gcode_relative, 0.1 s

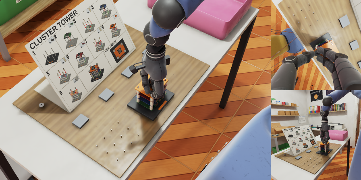R 501 -14 141, -1 1 -100, 97 -26 -2, 5, tips 0 -15 177, 15 12 178, -15 13 178. Camera -79 463 1088, 51 -35 -78, -57 -82 0

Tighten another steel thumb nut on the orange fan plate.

G91 G1 X0.5 Y1.3 Z-0.8 A-0.4 B0.3 C-9.9 S4.1
